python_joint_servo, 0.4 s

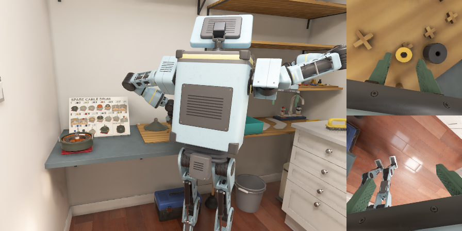R joints -20 116 29 126 108 -77 46, 326 -348 1117, 0 0 -100, 0 -100 0, 110. L joints 58 82 -98 134 27 -49 73, 276 331 856, 37 -10 -92, -6 -99 8, 46. Torso joints 519. Base. Camera -1114 -288 1359, 88 41 -25, 43 -90 3
right.servo_j([-0.349, 2.018, 0.505, 2.203, 1.891, -1.335, 0.807])
right.gripper.move(0.110)
left.servo_j([1.006, 1.424, -1.718, 2.341, 0.473, -0.860, 1.282])
left.gripper.move(0.046)
torso.move(0.519)
base.move(0.000, 0.000, 0.000)

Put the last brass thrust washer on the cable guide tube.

right.servo_j([-0.351, 2.019, 0.506, 2.202, 1.891, -1.335, 0.806])
left.servo_j([0.990, 1.383, -1.718, 2.290, 0.459, -0.845, 1.292])
